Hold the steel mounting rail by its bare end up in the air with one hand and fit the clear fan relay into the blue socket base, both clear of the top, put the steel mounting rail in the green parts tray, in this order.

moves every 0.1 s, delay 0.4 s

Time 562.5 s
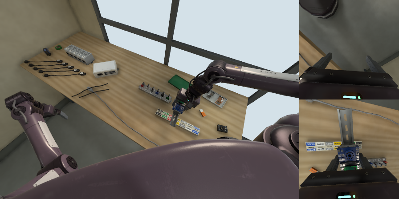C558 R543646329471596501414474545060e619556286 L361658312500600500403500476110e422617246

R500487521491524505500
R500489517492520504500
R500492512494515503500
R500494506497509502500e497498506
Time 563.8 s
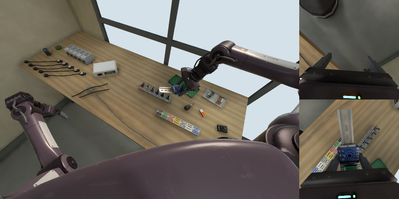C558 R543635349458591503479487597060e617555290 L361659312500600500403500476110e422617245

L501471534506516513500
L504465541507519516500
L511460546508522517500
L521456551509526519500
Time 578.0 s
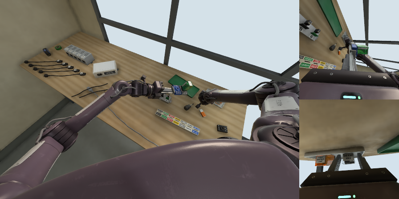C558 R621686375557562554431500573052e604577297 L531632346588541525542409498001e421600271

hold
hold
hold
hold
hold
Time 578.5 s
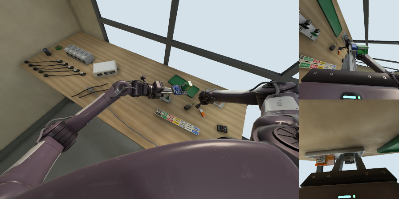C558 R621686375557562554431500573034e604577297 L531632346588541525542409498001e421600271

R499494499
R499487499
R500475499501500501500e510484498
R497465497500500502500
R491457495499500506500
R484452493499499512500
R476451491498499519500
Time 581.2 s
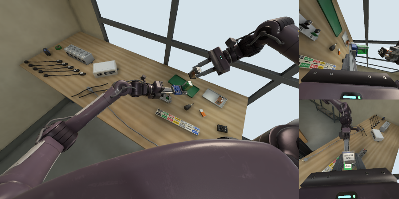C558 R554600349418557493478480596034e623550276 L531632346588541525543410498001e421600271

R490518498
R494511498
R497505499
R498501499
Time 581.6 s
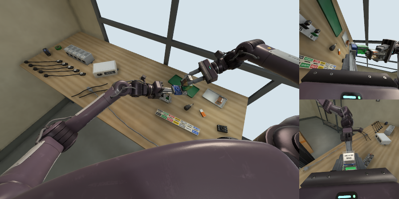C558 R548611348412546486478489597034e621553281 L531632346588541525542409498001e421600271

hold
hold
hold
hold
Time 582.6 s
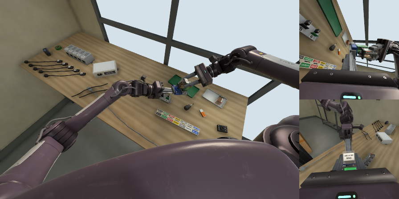C558 R545617348412546486478488597034e620555283 L531632346588541525542409498001e421600271

hold
R499499498
hold
R499499497
hold
R499499498
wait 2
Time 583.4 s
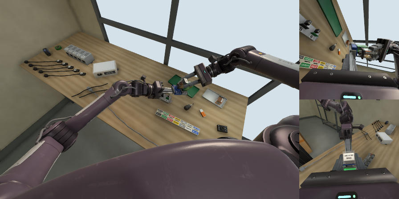C558 R545617348412546486478488597034e620555283 L531632346588541525542409498001e421600271

R498500499
R498501499
R498501499
R498501498
R497502498
R497502498
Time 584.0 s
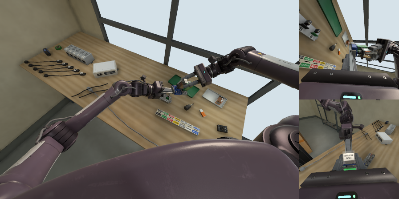C558 R544618348412546486478488597034e620555283 L531632346588541525542409498001e421600271

hold
R498500498
hold
hold
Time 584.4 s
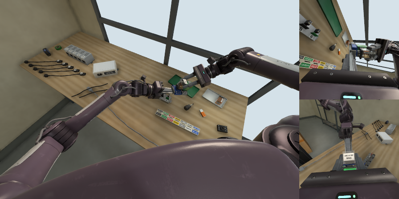C558 R544619348412546486478488597034e619555284 L531632346588541525543409498001e421600271

hold
R498500498 L500496498
R497502498 L501495498501500498500
R496504498 L502493498501500497500
R496506498 L503491498501501496500
R495507498 L504489498
R495508498 L505487498502501495500
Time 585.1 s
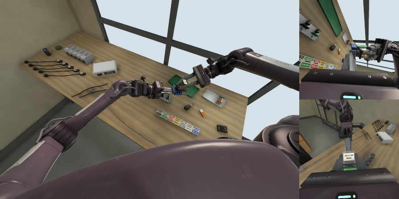C558 R544620348412546486478488597034e619556284 L531632346588541525543410498001e421600271

R495509498500501499500 L507485498
R494510498 L508483498503502493500
R494510497 L509482498503502492500
R494511497 L509480497
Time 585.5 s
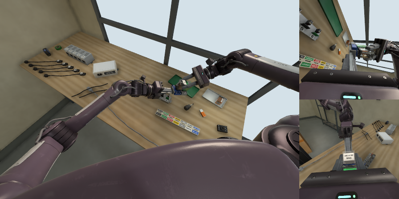C558 R543621348412545486478488597034e619556284 L531633346587542525543410499001e421600271

hold
L509481498
hold
R495509497
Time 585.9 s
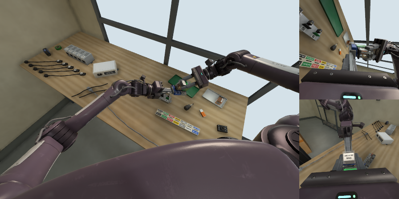C558 R543622349412545486478488597034e619557285 L531633346587542525544410500001e421600271

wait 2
R496506497 L508484498
R497504497 L506487498503501493500
R498502497 L504491498503501495500
R498500497 L503494498502501496500
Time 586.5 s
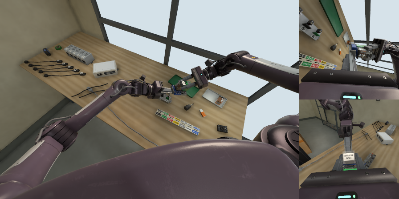C558 R542622348411544486478488597034e619557285 L531633346587543525544410500001e421600271

R499498498 L501497498501501497500
R500496498 L499500498501500498500
R500495498 L498501498501500499500
R500495498 L497502499
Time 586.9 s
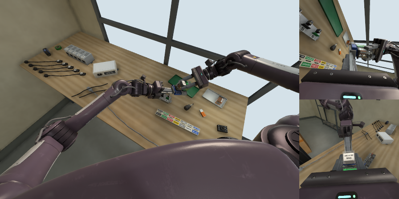C558 R543622348412545486479488597034e619557285 L531632346587542525544410499001e421600271

L497503499
hold
R500496499
hold
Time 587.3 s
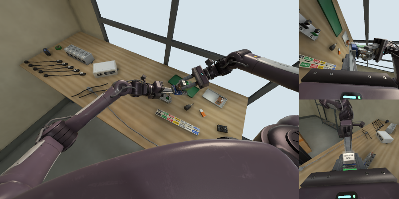C558 R543621348413547487479488597034e619556284 L531632346588541524543410498001e421600271

hold
R499498499 L498501499
R499500499 L499500498500499500531
L499499498
R499499498
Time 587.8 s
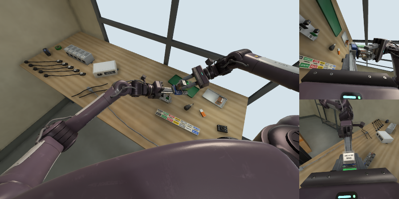C558 R543621348413547487479488597034e619556284 L532632346588540524542409498001e421600271

hold
hold
hold
hold
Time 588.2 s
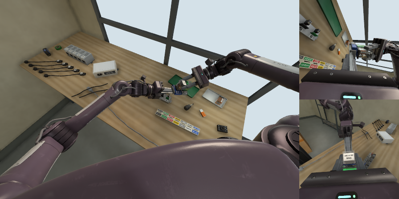C558 R543621348412546486478488597034e619556284 L531632346588540525542409498001e421600271

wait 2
L494497497
L488494495
L479490493
L471487490
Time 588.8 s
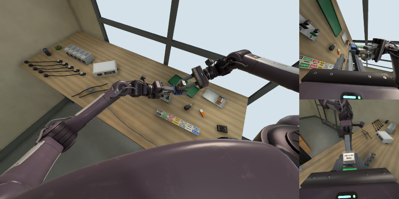C558 R543621348412546487479488597034e619556284 L531632346588540525542409498032e421600271

L463483488
L459480487
L462481488
L468485489
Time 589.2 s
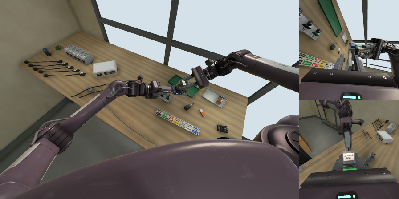C558 R543621348412546487479488597034e619556284 L526630344588540525542409498032e416600269

L477489492
L486493495
L494496497
L498498498
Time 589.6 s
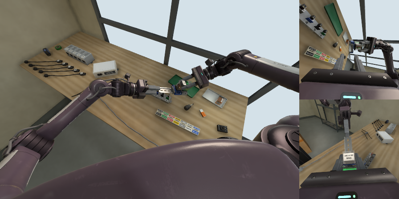C558 R543621348412546487479488597034e619556284 L510622340588540525542409498032e403597262

hold
hold
R502501504499502498500
R506505511498506496500
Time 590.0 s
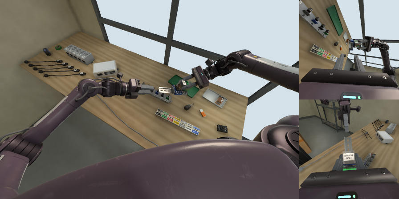C558 R543621348412546487479488597034e619556284 L503619338588540525542409498032e398595259

R512509521497511494500
R518514530495516491500
R524518538494520488500
R528521544494524487500
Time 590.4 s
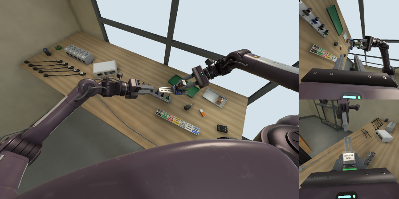C558 R544622350413548488481490598034e619556285 L503619338588540525542409498032e398595259

R530522547494526488500
R530522547494527489500e489505517
R530521547495528490500
R529521545497527491500
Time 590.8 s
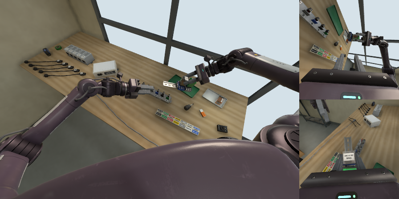C558 R551629363419558503502498600034e618558287 L503619338588540525542409498032e398595259

R525523538498524492500
R521525530499520494500
R514527520500513496500
R508527510500508498500
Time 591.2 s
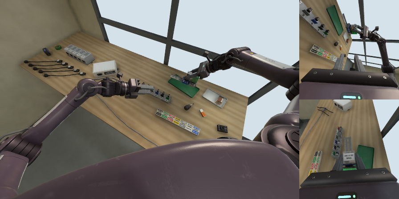C558 R567640387439573529546503589034e614560292 L503619338588540525542409498032e398595258

R503522503500504499500
R500516499
R499509498
R499503498
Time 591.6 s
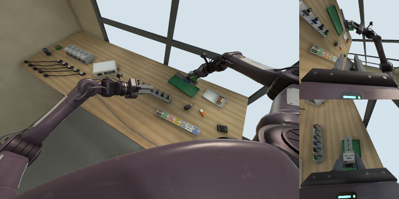C558 R575653399453578542567500574034e607566298 L503619338588540525542409498032e398595258

hold
hold
hold
hold
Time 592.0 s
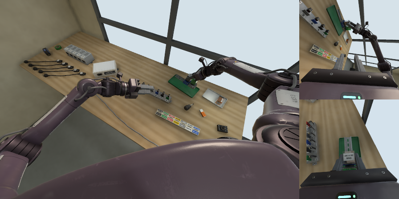C558 R575660400455578543569500573034e604570300 L503619338588540525542409498032e398595258

hold
hold
R500497498
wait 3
R499501498
R499505498
R498510499
R498513499
R498516499500500499500
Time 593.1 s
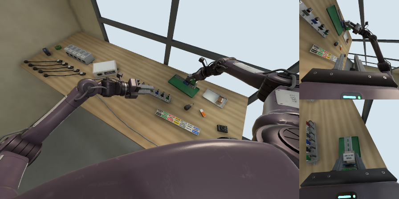C558 R576660400455578543569500573034e603570300 L503619338588540525542409498032e398595258

R499518498
R499514498
R500510498
R500506498
